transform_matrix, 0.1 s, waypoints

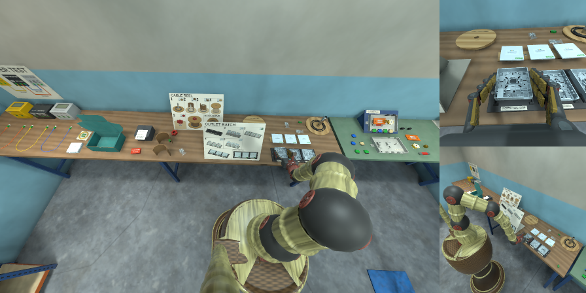R 572 -263 903, 84 -2 -54, -2 -100 1, 85. Base. Camera 44 189 1881, 50 2 -87, 3 -100 0
matrix: 0.537 -0.016 0.843 0.572 -0.004 -1.000 -0.016 -0.263 0.843 0.006 -0.537 0.903; gripper: 0.085
base: 0.000 0.000 0.000

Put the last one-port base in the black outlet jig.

matrix: 0.538 -0.015 0.843 0.570 -0.004 -1.000 -0.015 -0.263 0.843 0.005 -0.538 0.895; gripper: 0.076
base: 0.000 0.000 0.001
